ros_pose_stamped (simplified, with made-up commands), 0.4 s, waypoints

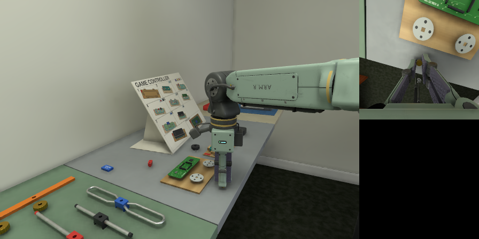R 622 57 28, 0 0 -100, -10 -100 0, 13. Base. Camera 657 561 342, 14 -95 -28, -99 -13 -4
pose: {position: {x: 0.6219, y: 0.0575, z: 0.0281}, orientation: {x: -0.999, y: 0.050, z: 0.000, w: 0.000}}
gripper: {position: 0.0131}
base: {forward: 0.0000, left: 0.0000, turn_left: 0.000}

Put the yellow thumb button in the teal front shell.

pose: {position: {x: 0.6222, y: 0.0553, z: 0.0518}, orientation: {x: -0.999, y: 0.049, z: 0.000, w: 0.001}}
gripper: {position: 0.0104}
base: {forward: 0.0001, left: 0.0001, turn_left: 0.000}
